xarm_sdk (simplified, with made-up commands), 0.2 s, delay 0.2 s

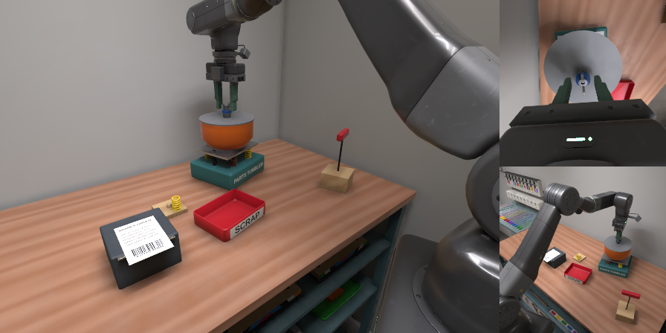R 693 -287 232, 0 0 -100, -100 1 0, 44. Base. Camera 183 348 402, 50 -76 -42, -83 -56 0
arm.set_servo_cartesian([693.0, -287.1, 231.8, -179.9, 0.1, -90.8])
arm.set_gripper_position(337)
base.move(0.0, 0.0, 0.0)

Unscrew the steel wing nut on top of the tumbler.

arm.set_servo_cartesian([693.5, -286.9, 230.6, -179.7, 0.1, -90.8])
arm.set_gripper_position(28)
base.move(0.0, 0.1, 0.0)
